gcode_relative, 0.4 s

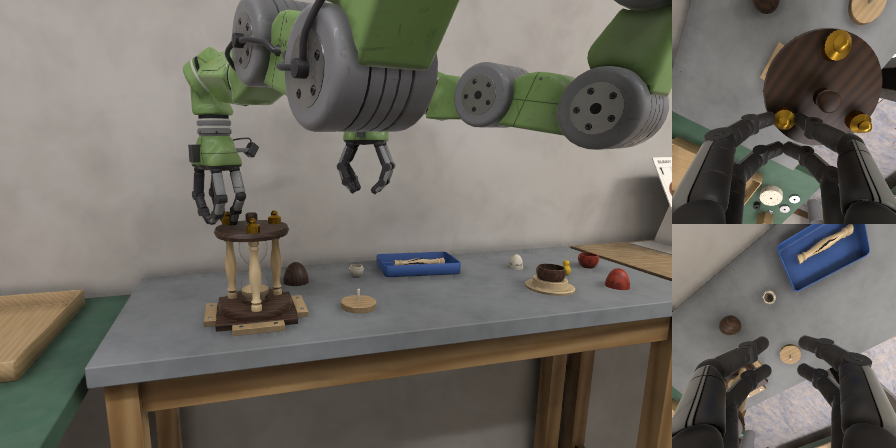R 592 -175 227, 0 1 -100, -82 -58 0, 32, tips 19 -24 146, 18 24 146, -18 24 146, -18 -23 146. L 646 136 187, 0 0 -100, -99 -14 0, 18, tips 19 17 146, 18 -17 146, -18 -7 142, -18 6 143. Base. Camera -131 440 334, 79 -58 -20, -60 -80 -1

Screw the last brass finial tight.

T1 G91 G1 X0.0 Y0.0 Z0.0 A0.0 B0.0 C0.0 S32.3
T2 G91 G1 X12.9 Y-4.2 Z-0.1 A0.0 B-0.3 C-43.7 S3.3
